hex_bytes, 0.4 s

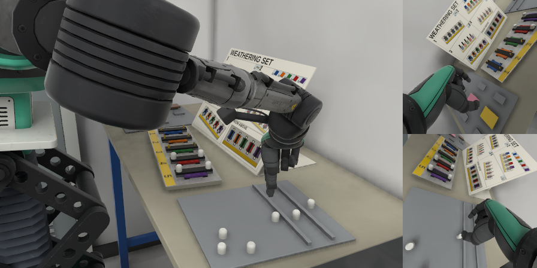R 136 336 616, 1 100 1, 10 -1 100, 22, tips 15 21 124, 15 73 125, 7 43 74, -10 40 66, -22 39 60. L -194 258 1177, 0 100 0, -99 0 10, 35, tips 15 -12 124, 15 -81 126, 7 -43 74, -10 -40 66, -21 -39 60. Base. Camera 413, 0 35 94, 100 0 0

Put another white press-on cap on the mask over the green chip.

78A75593D8107FB7CEC34800800800800800800800800800800800800800800800800800800800800800A1B800800800800800800800800800800800800800800800800800800
